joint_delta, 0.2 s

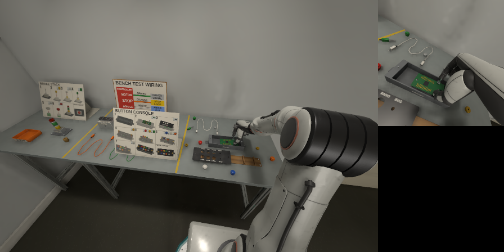R joints 13 19 111 -119 -22 128, 683 -51 928, 4 17 -99, 100 -1 4, 27, tips 21 34 176, 21 100 178, 9 64 89, -14 60 80, -31 59 73. Torso joints 504. Base. Head 8 41. Camera 25 168 1578, 75 11 -66, 14 -99 0

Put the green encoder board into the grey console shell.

R500504501513503485485t502511498i501488498m500499500r500500500l501500500 B500500500 E499500
